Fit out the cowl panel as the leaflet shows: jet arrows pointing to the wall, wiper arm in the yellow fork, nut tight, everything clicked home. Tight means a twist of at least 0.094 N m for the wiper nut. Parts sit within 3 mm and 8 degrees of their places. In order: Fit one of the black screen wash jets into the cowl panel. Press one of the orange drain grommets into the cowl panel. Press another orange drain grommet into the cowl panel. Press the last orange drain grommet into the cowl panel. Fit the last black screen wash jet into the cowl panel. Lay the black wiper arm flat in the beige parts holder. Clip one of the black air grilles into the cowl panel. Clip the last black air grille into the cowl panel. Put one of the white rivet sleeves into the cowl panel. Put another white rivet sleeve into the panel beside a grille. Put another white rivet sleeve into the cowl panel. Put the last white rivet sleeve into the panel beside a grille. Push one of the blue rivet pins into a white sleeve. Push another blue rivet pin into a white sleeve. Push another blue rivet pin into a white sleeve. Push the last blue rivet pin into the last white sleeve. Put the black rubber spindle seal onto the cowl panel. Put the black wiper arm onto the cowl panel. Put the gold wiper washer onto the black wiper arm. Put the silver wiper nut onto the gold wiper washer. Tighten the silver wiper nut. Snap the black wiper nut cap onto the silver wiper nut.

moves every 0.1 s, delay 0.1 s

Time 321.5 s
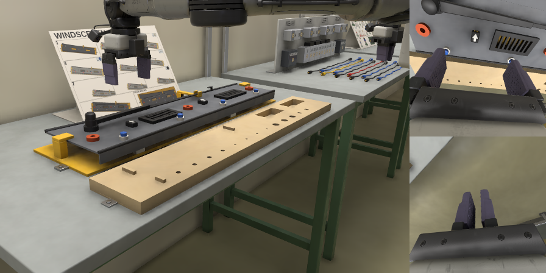C520 R659549589500600500590500544013e740507586 L453549487501600499562500578094e505499425

hold
hold
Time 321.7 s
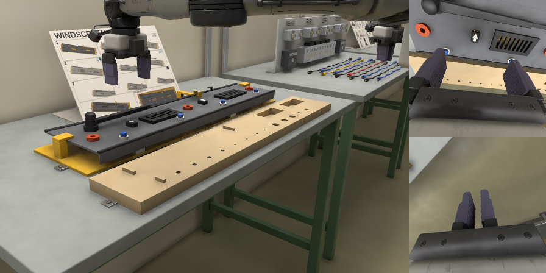C520 R659549589500600500590500544013e740507586 L453549487501600499562500578094e505499425

done
